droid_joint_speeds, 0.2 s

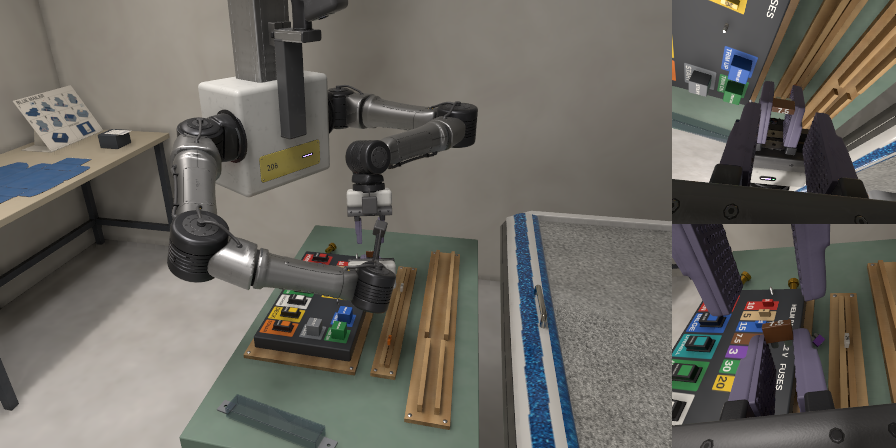R joints 76 38 -97 85 -23 79 -105, 458 -100 141, -65 71 -27, 73 68 2, 18. L joints 91 11 -91 108 -102 80 -129, 440 -82 195, 20 -18 -96, 73 68 2, 36. Torso joints 363. Base. Camera 1081 -819 705, -64 63 -44, 71 70 -2

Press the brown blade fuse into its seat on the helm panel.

[0.00, 0.00, 0.00, 0.00, 0.00, 0.00, 0.00, 1.00, 0.00, 0.00, 0.00, 0.00, 0.00, 0.00, 0.00, 0.62, 0.000, 0.000, 0.000, 0.00]
